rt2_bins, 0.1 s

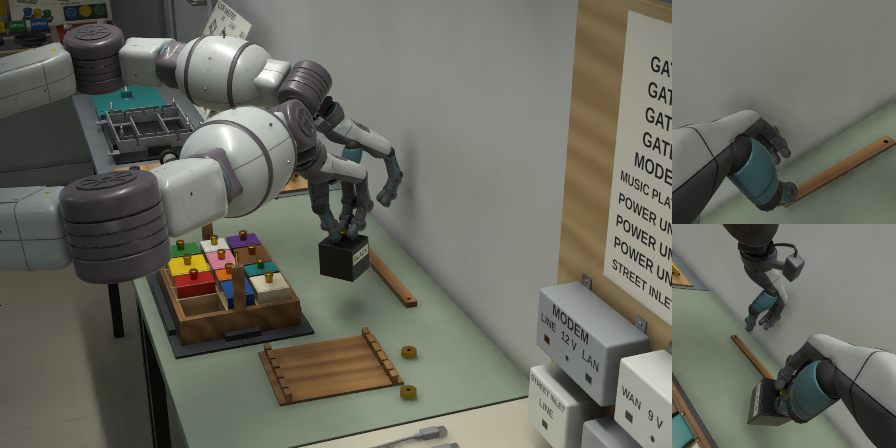R 869 -110 1012, 8 3 -100, 93 36 8, 6, tips 22 44 153, 34 71 154, 9 69 154. L 986 72 984, 0 0 -100, -100 0 0, 41, tips 22 -27 153, 34 -89 154, 9 -88 155. Base. Camera 363 -1605 1708, 29 87 -40, 95 -32 -2

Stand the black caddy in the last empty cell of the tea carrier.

0 111 138 136 128 129 144 255 128 128 128 128 128 128 128 128 128 128 128 128 128 128 128 167 128 128 128 128 128 128 128 128 128 128 128 128
